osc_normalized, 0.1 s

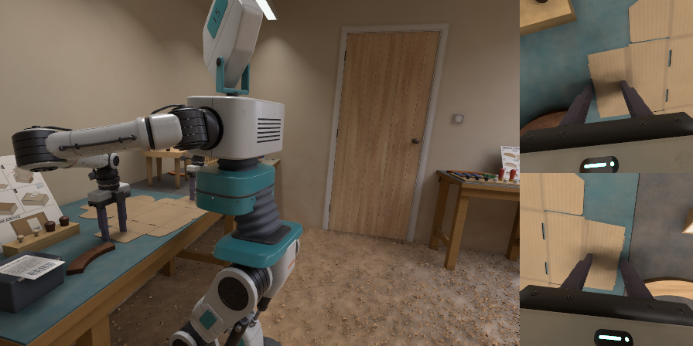R 473 -318 15, 0 7 -100, 10 -99 -7, 61. L 421 185 15, 1 -6 -100, 10 -99 6, 62. Base. Camera -419 777 434, 43 -88 -20, -89 -45 5

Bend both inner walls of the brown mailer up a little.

[-0.001, 0.016, 0.012, -0.092, 0.003, -0.004, 0.07, -0.003, -0.012, 0.011, 0.082, -0.002, 0.003, 0.06, 0.000, 0.000, 0.000]
